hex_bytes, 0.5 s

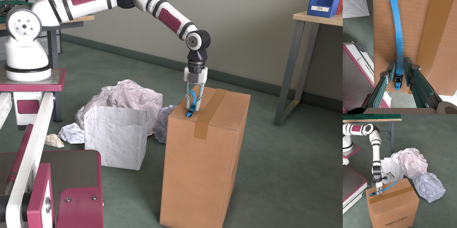R 121 479 1181, 2 100 -1, 98 -3 -21, 24. Camera 1021, 3 41 91, 100 -8 0

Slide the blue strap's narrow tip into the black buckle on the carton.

8048008387F2805802E41
